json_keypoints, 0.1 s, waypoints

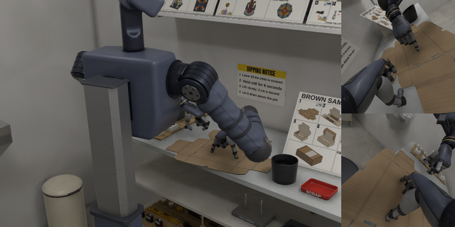R 473 -130 14, 0 0 -100, 5 100 0, 70, tips 15 -10 124, 16 107 123, 6 44 74, -10 40 66, -21 39 60. L 569 50 50, 1 -8 -100, -16 98 -8, 30, tips 16 -16 107, 16 -79 107, 6 -44 75, -10 -40 66, -22 -39 60. Base. Camera -1136 -871 878, 79 49 -36, 51 -86 -4
{"right": {"points": [473.4, -130.6, 133.9, 470.8, -175.0, 13.8, 475.6, -85.4, 14.1], "thumb": [15.4, -9.5, 123.8], "index": [15.6, 106.5, 123.4], "middle": [6.2, 43.9, 74.5], "ring": [-10.1, 39.8, 66.2], "little": [-21.0, 38.9, 59.7]}, "left": {"points": [567.5, 59.7, 169.6, 564.9, 74.5, 47.9, 572.9, 24.9, 52.2], "thumb": [16.0, -15.7, 107.1], "index": [16.1, -78.6, 107.5], "middle": [6.2, -43.7, 74.5], "ring": [-10.0, -39.9, 66.0], "little": [-21.6, -38.7, 59.9]}, "base": [0.0, 0.0, 0.000]}

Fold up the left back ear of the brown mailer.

{"right": {"points": [473.0, -131.1, 120.8, 471.2, -177.5, 1.0, 475.4, -85.7, 0.6], "thumb": [15.6, -11.8, 123.3], "index": [15.9, 106.9, 122.9], "middle": [6.2, 43.9, 74.4], "ring": [-10.2, 39.8, 65.9], "little": [-21.3, 38.8, 60.2]}, "left": {"points": [568.1, 56.3, 166.5, 565.4, 71.0, 44.8, 574.0, 21.4, 49.0], "thumb": [15.9, -16.3, 107.2], "index": [16.1, -78.6, 107.4], "middle": [6.2, -43.5, 74.7], "ring": [-10.1, -40.4, 65.9], "little": [-21.3, -38.7, 60.0]}, "base": [-0.4, 0.0, -0.001]}
